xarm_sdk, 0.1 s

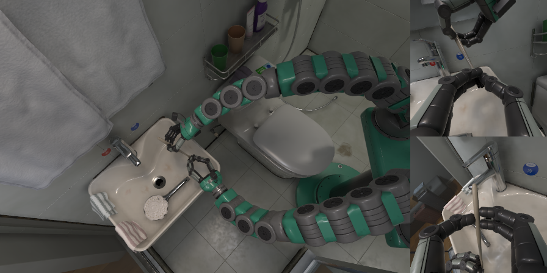R 976 -34 1008, 76 40 -51, 19 -89 -41, 4, tips 0 -13 130, 12 8 131, -12 8 130. L 885 -2 934, 66 -75 0, -73 -64 -24, 0, tips 0 9 146, 12 -1 144, -12 -11 147. Camera 741 279 1870, 10 -37 -92, -99 -5 -9
right.set_servo_cartesian([976.2, -34.3, 1008.1, -141.1, -48.7, -19.2])
right.set_gripper_position(26)
right.move_thumb(0.0, -13.1, 129.5)
right.move_index(11.5, 7.7, 130.8)
right.move_middle(-11.5, 8.0, 130.4)
left.set_servo_cartesian([885.3, -1.7, 933.6, -88.9, -75.9, -139.6])
left.set_gripper_position(0)
left.move_thumb(0.0, 9.1, 145.7)
left.move_index(11.5, -1.1, 143.9)
left.move_middle(-11.5, -11.3, 147.0)

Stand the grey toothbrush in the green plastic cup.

right.set_servo_cartesian([976.2, -34.3, 1008.0, -141.1, -48.7, -19.2])
right.set_gripper_position(0)
right.move_thumb(0.0, -8.1, 126.8)
right.move_index(11.5, 3.8, 129.0)
right.move_middle(-11.5, 5.2, 129.3)
left.set_servo_cartesian([885.3, -1.8, 933.6, -88.9, -75.9, -139.6])
left.move_thumb(0.0, 10.0, 145.7)
left.move_index(11.5, -2.1, 143.9)
left.move_middle(-11.5, -12.3, 147.0)
